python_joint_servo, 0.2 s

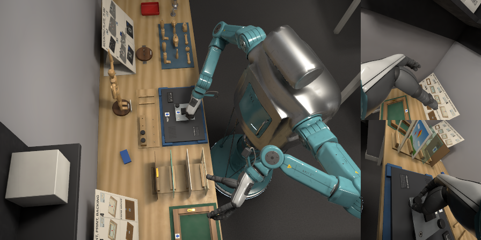R joints -4 53 -39 120 18 -43 25, 311 -218 55, -1 -1 -100, 86 52 -1, 10, tips 16 29 124, 15 63 125, 6 45 69. L joints -16 120 45 125 65 -72 156, 510 309 608, 79 -37 -49, -37 -92 11, 96, tips 15 12 123, 21 -106 124, 4 -106 125. Torso joints 392. Base. Camera 705 472 1591, -19 -40 -90, -92 38 3
right.servo_j([-0.066, 0.927, -0.673, 2.100, 0.321, -0.753, 0.432])
right.gripper.move(0.010)
right.move_thumb(0.016, 0.029, 0.124)
right.move_index(0.015, 0.063, 0.125)
right.move_middle(0.006, 0.045, 0.069)
left.servo_j([-0.278, 2.095, 0.792, 2.179, 1.129, -1.250, 2.719])
left.gripper.move(0.096)
left.move_thumb(0.015, 0.012, 0.123)
left.move_index(0.021, -0.106, 0.124)
left.move_middle(0.004, -0.106, 0.125)
torso.move(0.392)
base.move(0.000, 0.000, 0.000)

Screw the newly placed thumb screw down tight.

right.servo_j([-0.067, 0.927, -0.673, 2.101, 0.319, -0.755, 0.433])
right.gripper.move(0.016)
right.move_thumb(0.017, 0.025, 0.124)
right.move_index(0.015, 0.068, 0.125)
right.move_middle(0.006, 0.045, 0.068)
